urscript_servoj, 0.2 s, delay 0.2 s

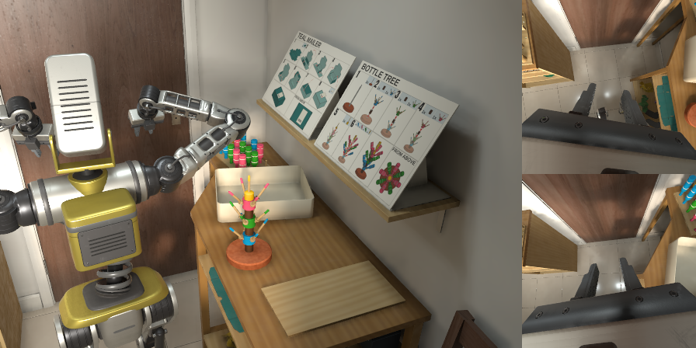R joints 130 70 -92 132 -89 90 62, 390 -251 373, 61 0 -80, 0 -100 0, 39. L joints 110 38 -63 127 -80 98 64, 338 76 382, 42 -23 -88, -48 -88 0, 46. Torso joints 394. Base. Camera -1182 137 1047, 77 -43 -47, -48 -88 1
servoj([2.2713, 1.2222, -1.6033, 2.2998, -1.5481, 1.5719, 1.0795]) # right
rq_move(166) # right
servoj([1.9143, 0.6637, -1.1076, 2.2158, -1.3911, 1.7023, 1.1224]) # left
rq_move(147) # left
set_torso([0.394])
set_base([0.000, 0.000, 0.0000])

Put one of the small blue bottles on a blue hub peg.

servoj([2.2715, 1.2257, -1.6029, 2.3009, -1.5470, 1.5723, 1.0770]) # right
servoj([1.9158, 0.6606, -1.1077, 2.2153, -1.3906, 1.7031, 1.1249]) # left
set_base([0.117, -0.009, -0.1506])
